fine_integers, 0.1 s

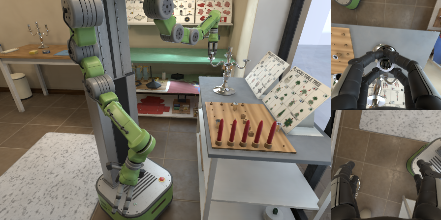R 341 -328 712, -20 -34 -92, -75 66 -8, 126, tips 18 -74 147, 18 74 147, -18 74 147, -18 -74 147. L 99 764 1010, 4 -1 -100, -61 79 -3, 0, tips 23 1 143, 18 -12 146, -18 -2 142, -18 7 144. Base. Camera 811 -601 1379, -57 66 -49, 76 65 -1
34116,-32814,71179,11333,-25473,3354,12610,1842,-7389,14665,1842,7376,14669,-1842,7375,14669,-1842,-7373,14670,9876,76357,101013,-9941,29404,-326,0,2296,95,14339,1842,-1170,14613,-1842,-153,14193,-1842,746,14386,0,0,0

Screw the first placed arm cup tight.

34102,-32814,71189,11333,-25481,3361,12610,1843,-7381,14668,1842,7362,14675,-1842,7362,14674,-1842,-7362,14674,9844,76337,101089,-9818,29408,-274,164,1896,1399,14588,1842,-1422,14513,-1842,-2109,14490,-1842,2102,14586,9,-11,-1
